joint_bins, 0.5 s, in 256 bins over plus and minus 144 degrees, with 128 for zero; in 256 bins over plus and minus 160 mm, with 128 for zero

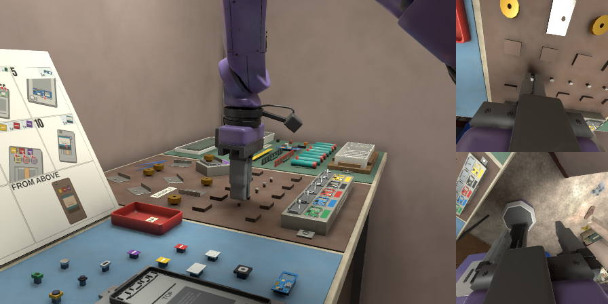R joints 151 68 69 122 1 -139 109, 338 -257 308, 0 0 -100, 0 -100 0, 94. L joints 132 22 25 100 -31 -56 86, 513 198 28, 0 0 -100, 56 -83 1, 7. Torso joints 687. Base. Camera -70 591 252, 83 -52 -21, -52 -85 3

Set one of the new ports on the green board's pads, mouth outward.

128 128 128 128 128 128 128 255 137 128 128 140 127 130 134 17 128 128 128 128
